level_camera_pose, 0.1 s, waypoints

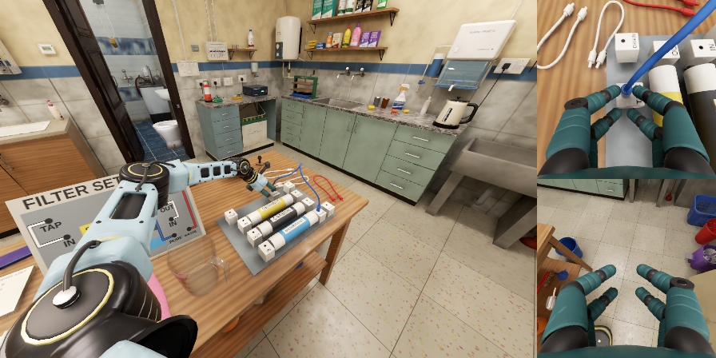R 594 259 71, 41 74 53, 79 0 -61, 26, tips 18 -21 131, 19 21 131, -19 21 131, -19 -20 131. L 4 505 641, 52 77 36, 57 0 -82, 14, tips 19 15 131, 19 -15 131, -19 -15 132, -19 8 131. Base. Head 37 34. Camera 571, 0 57 82, 100 0 0
R649565268541574553579500439026t500500500i500500500m500500500r500500500 L501626410552577536557500418014t500500500i500500500m500500500r500500500 B500500500 E500500

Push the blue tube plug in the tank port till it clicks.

Rr500499500 L501626410551578536557500418013m500501500r500496500 E499500
